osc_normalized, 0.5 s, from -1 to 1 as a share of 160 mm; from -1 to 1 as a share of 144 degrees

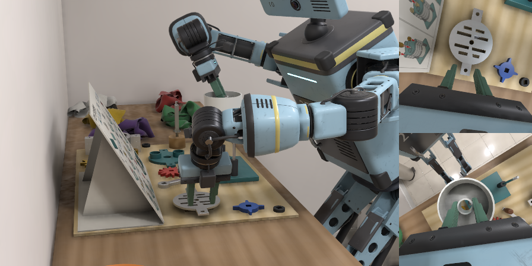R 399 -58 208, -38 19 -90, 45 89 0, 32. L 601 310 57, -7 -42 -91, -99 15 1, 40. Base. Camera 1023 1486 536, -33 -91 -25, -94 34 -1

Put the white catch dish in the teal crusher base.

[0.099, 0.439, -0.267, 0.000, 0.000, 0.115, 1.00, 0.000, 0.000, 0.000, 0.000, 0.000, 0.000, 0.27, 0.000, 0.000, 0.000]
